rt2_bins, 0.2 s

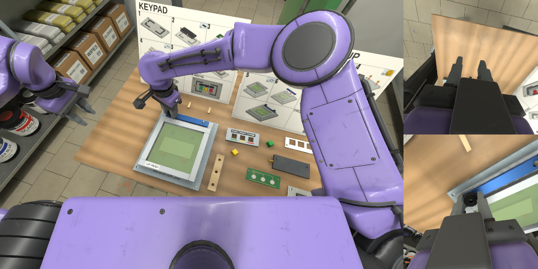R 453 118 939, 0 0 -100, -61 -80 0, 29. L 389 376 1012, 0 0 -100, 95 -30 0, 36. Base. Head 0 64. Camera 112 1 1447, 44 0 -90, 0 -100 0

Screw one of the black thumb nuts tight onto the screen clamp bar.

0 128 128 128 128 128 128 116 128 128 128 128 128 128 159 128 128 128 128 128
